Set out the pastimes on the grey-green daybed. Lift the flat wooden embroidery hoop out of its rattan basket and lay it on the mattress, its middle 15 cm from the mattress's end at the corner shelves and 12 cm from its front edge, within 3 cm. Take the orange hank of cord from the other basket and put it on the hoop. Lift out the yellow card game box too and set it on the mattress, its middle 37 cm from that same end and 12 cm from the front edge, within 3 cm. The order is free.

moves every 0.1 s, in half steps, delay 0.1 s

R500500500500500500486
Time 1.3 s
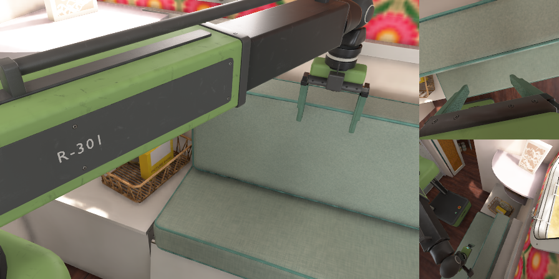C535 R575615433500600500592500462110e557548415

R487500506502502497500
R467500517505506491466
R438498531512512484500
R415494543516516477468
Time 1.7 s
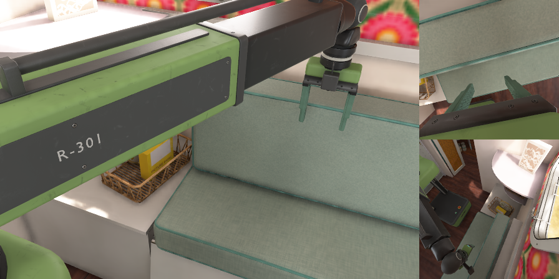C535 R572615435503600502592498460075e554548416

R397490549519518472500
R391486552522518471500
R388482552522520471500
R389476551523520472500
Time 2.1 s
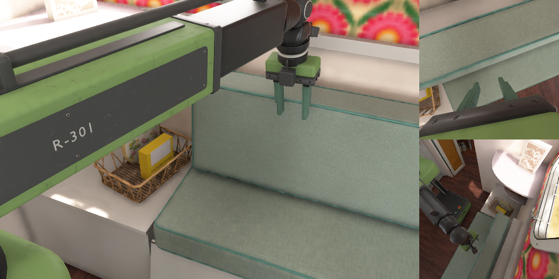C535 R555613443520597511586489450050e530548415

R388472552523520472500
R390468554525518473500
R391464555525516473500
R393460556527516474500
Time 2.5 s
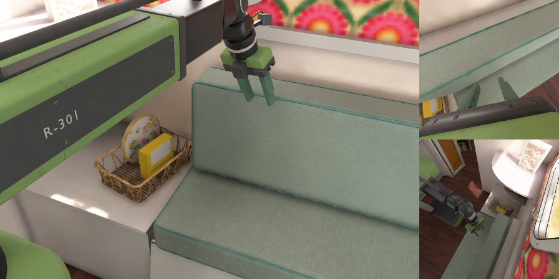C535 R536609452538590521577482438050e502548416

R395456557527516474500
R397452558529516475500
R397448558530516476500
R396444555530514476500
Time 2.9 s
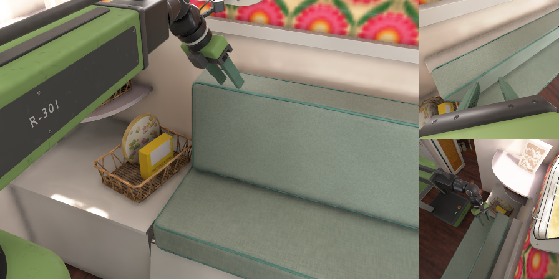C535 R520602460552581529568481429050e478548417

R397440553533514475500
R398436551533512475500
R402434549532512477500
R404434545532510477500
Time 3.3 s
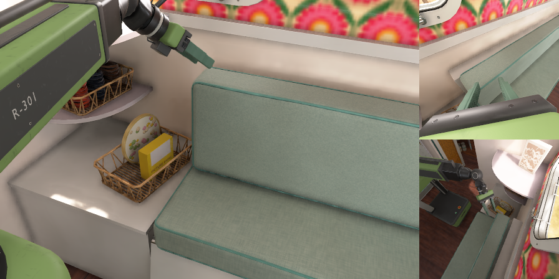C535 R500591471567564538559487420050e455548420

R416440541528510480500
R431448531524508484500
R456464520516506489500
hold
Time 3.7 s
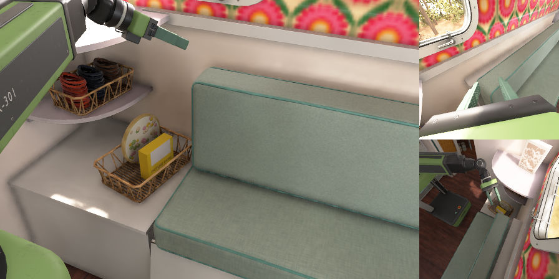C535 R486581477575550543553494415050e437548423

hold
R500498500
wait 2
R500502500
R500508500e501508498
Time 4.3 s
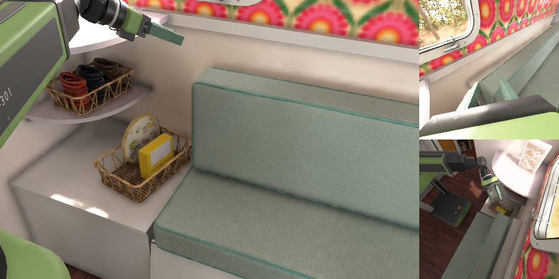C535 R484580478577547544552495415050e434548423

R500516500e501516498
R500526500e501526498
R500534500e501534498
R500542500e501542498
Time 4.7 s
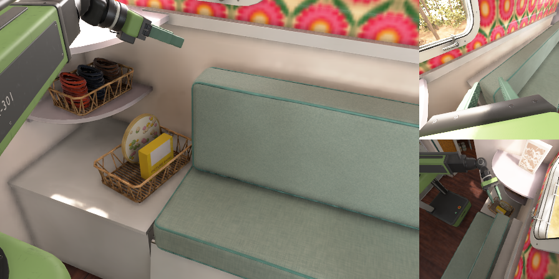C535 R484582478576547544552495415050e434550423

R500550500e503548499
R500558500e503554499
R500566500e504556500
R500572500e506556501
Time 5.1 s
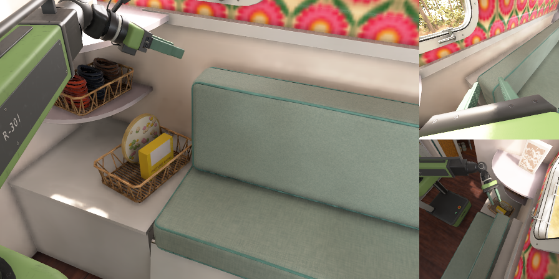C535 R484590478576547544552495415050e434558423

R502570501e504556500
R500564500e503556499
R500562500e501556498
R500560500e501556498
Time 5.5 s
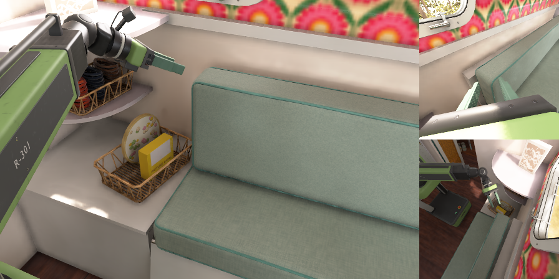C535 R484601478576549543552495415050e434568424

R500560500e501556498
R500560500e501556498
R500562500e501556498
R500562500e501556498
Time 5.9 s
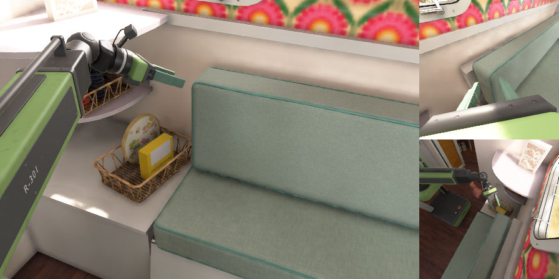C535 R484611478576548543552495415050e434578424

R500562500e503556499
R500562500e503556499
R500564500e503556499
R500564500e503556499
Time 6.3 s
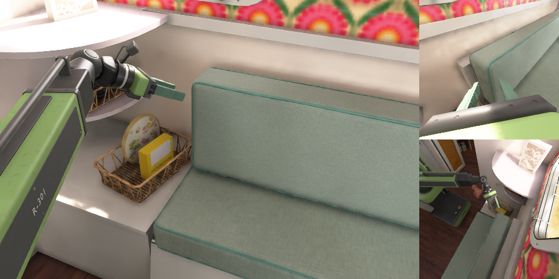C535 R484619478576549543552495415050e434588424

R500564500e503556499
R500564500e503556499
R500560500e501556498
R500562500e501556498
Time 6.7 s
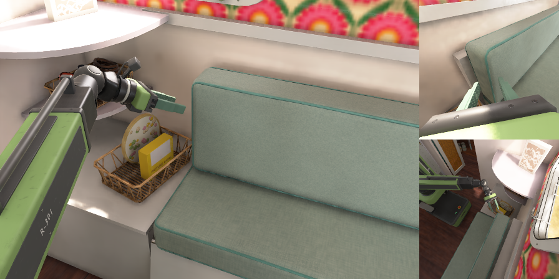C535 R484631478576549543552495415050e434598424

R500562500e501556498
R500562500e501556498
R500560500e501556498
R500562500e501556498
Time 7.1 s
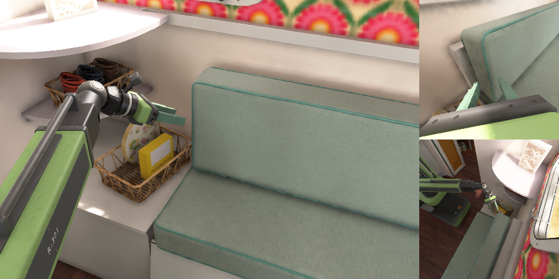C535 R484639478576549543552495415050e434608424

R500562500e501556498
R500562500e501556498
R500562500e501556498
R500562500e501556498
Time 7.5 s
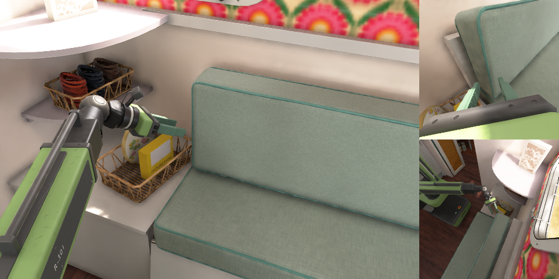C535 R484651478576549543552495415050e434618424

R500562500e501556498
R500560500e501556498
R500558500e501556498
R500552500e499556497
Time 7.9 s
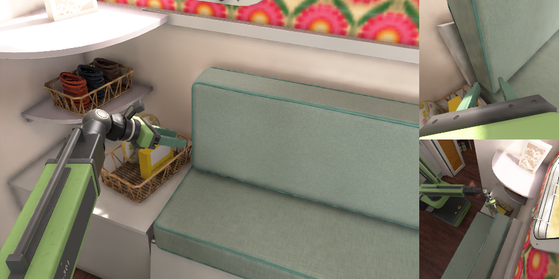C535 R484659478576549543552495415050e434628424

R500544500e498550496
R500534500e499538497
R500522500e501524498
R499512502
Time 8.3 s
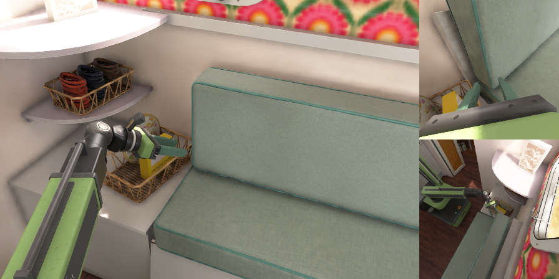C535 R484669478576547544552495415050e434637423

hold
hold
hold
R478494501504494498500
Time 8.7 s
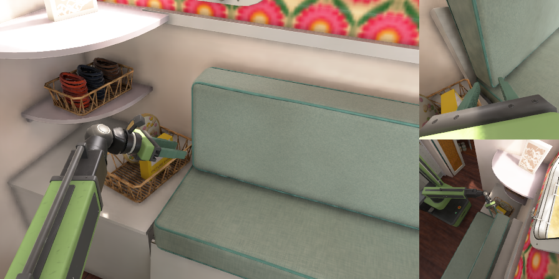C535 R484670478576547544552495415050e434638424

R451486504505488496500
R418478510509482493500
R395474513511478493500
R381472513511476493500
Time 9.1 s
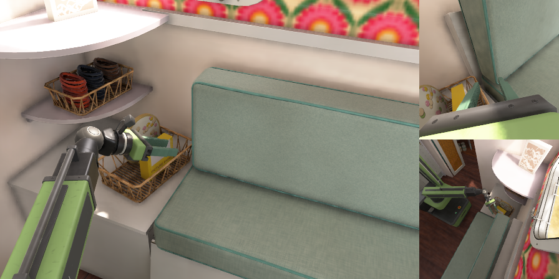C535 R475668479574544550558496418050e429638421

R375474512511474493500
R373478516509474493500
R374482521508474495500
R381486537506472497500
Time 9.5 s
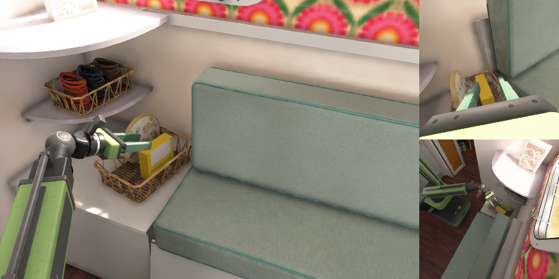C535 R454663481568538563569498428050e415638415

R393492551504474498500
R420496557503478499500
R447502555500484500500
R473502538
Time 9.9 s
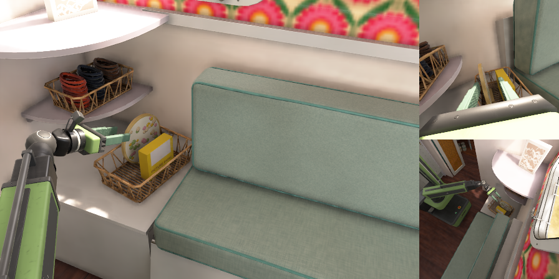C535 R437662489559535573578498438050e405638416

R489502519
hold
hold
hold
R511514513495498504500
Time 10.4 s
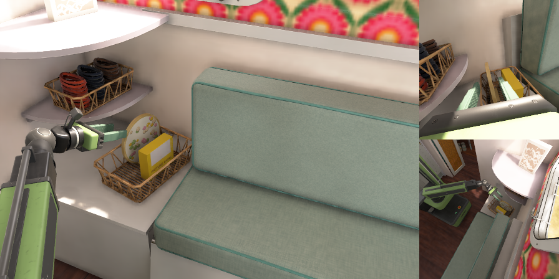C535 R434662493556536574580498440050e403638419

R522528529490498508500
R534544545486496512500
R539548553482496515500
R537544547485496514500
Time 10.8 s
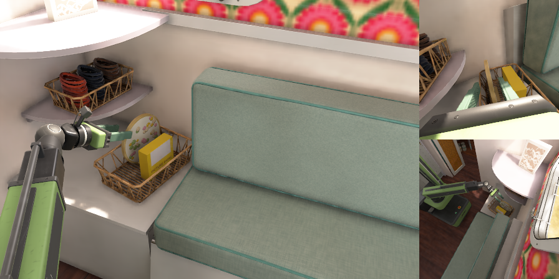C535 R438667498553542573581499441050e407638423

R529534538487496511460
R517522522493496508460
R509512512497498505460
R502504504499500502467
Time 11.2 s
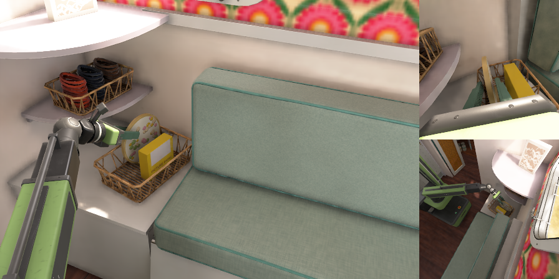C535 R443672504549551571582500443026e414638432

hold
R500502500
hold
hold
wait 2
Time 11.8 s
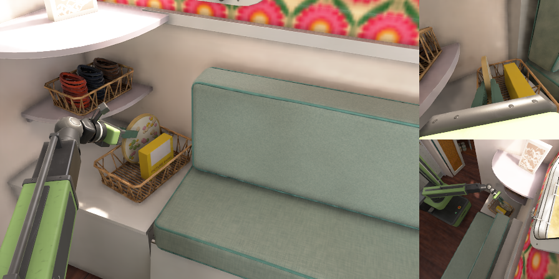C535 R443673504549551571582500443011e415638432

R492490498502502492500
R483476493504506486500
R469460486507508476500
R458448480509510468500
R445438472506508462500
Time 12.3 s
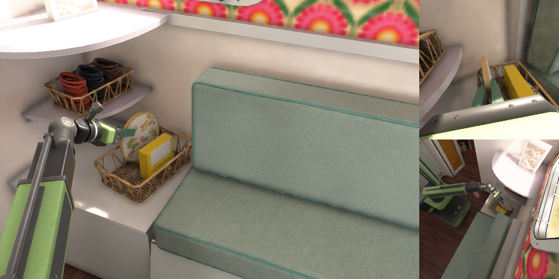C535 R441670503554547570581496441011e410638432

R437434465502508457500
R438434459497506454500
R443436455493506452500
R459440451491506453500
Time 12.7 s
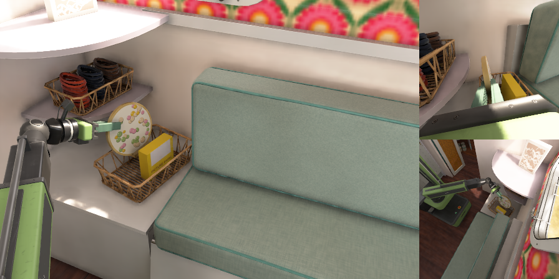C535 R431660498566532568575478437011e394638428

R476442446488508453500
R505454440481512457500
R534466434476514462500
R568488428469518470500
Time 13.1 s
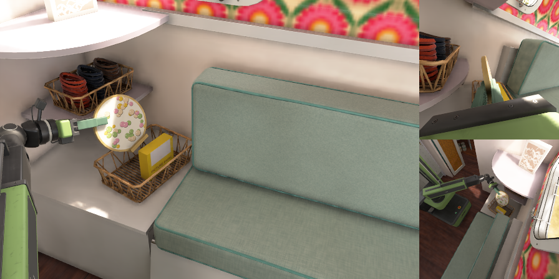C535 R426650489576517563563454437011e385638423

R593504425465518477500
R610520423461520484500
R616528424458520489500
R621530425458520492500
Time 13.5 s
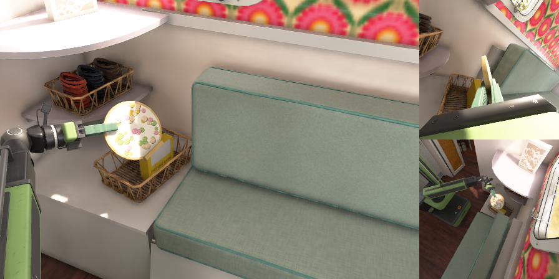C535 R439649476584517552548434443011e392638418

R621530428457520494500
R622530430456520495500
R625532434457520498500
R626532439458520501500
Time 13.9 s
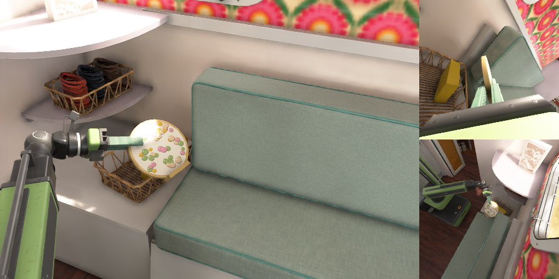C535 R460655464590524537540419457011e406638415

R627530442458518501500
R627526445460518502500
R629524446460518502500
R629520446460518504500
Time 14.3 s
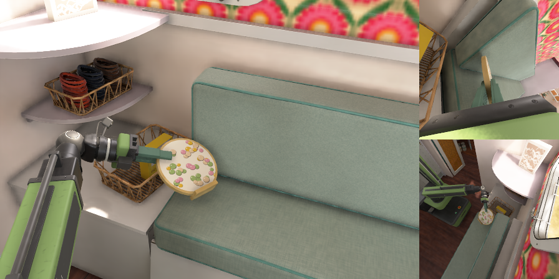C535 R482660453593532520536411474011e423638415

R625520448460516504500
R606524453466512510500
R581532462473510514500
R545536475483506518500
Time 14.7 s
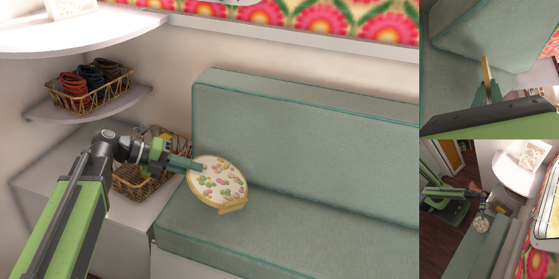C535 R503664444593538503538408492011e440639418

R517534487490504517500
R500524496
R497512498499502506500
hold
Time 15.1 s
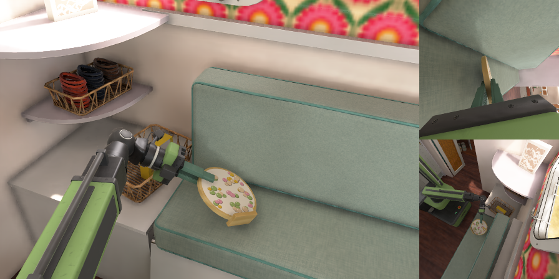C535 R509670441589546497546411498011e447639418

hold
hold
R496504502501498503500
R494508503500498504523
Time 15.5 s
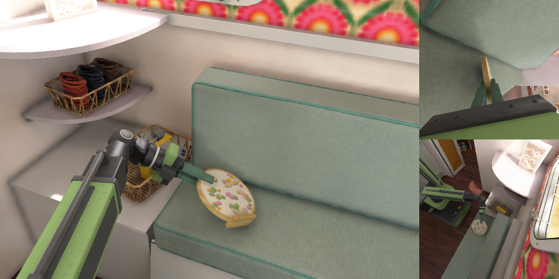C535 R508670441588547496547412498011e447639419

R494508503500500504500
hold
hold
R499502502502500501509
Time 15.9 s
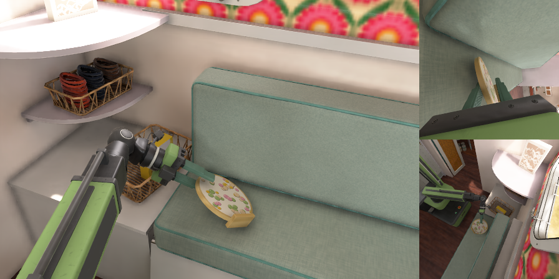C535 R507671441587549496549413498034e447639419

R496504500501500503500
R490510501501500505513
R481516501499500509500
R476520502500500512514
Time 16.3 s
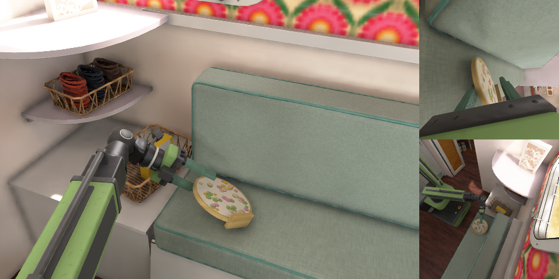C535 R506672441586550496550414497057e447639419

R474522501500500512500
R478524501500500512513
R484524500501500514500
R488524500501500514500
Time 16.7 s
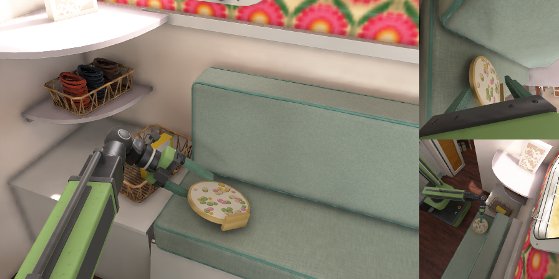C535 R502676442583556497556417498083e445639419

R488522500500500512500
R487520502501500510500
R486516501500500507500
R484512500500500507500
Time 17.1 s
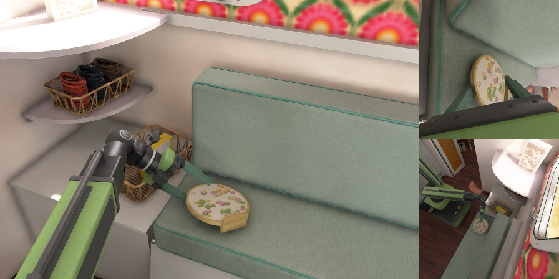C535 R500680442579561497561421497083e446638419

R477506500
R472502500
R469496501499500497500
R471490502500500496500
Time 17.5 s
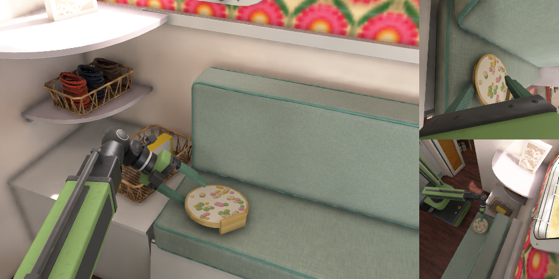C535 R496681442578563497563422497083e444639419

R476484502500500493500
R483482502501500491500
R488486500500500493500
hold
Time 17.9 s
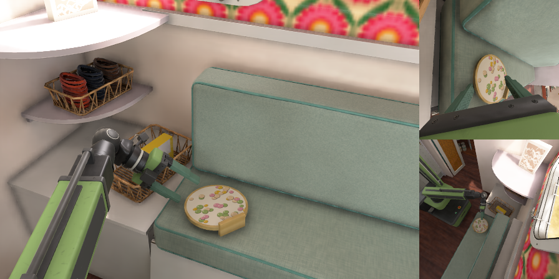C535 R492679442580560497560420497083e439639419

hold
hold
R499486506504500493500
R495474516510498487500
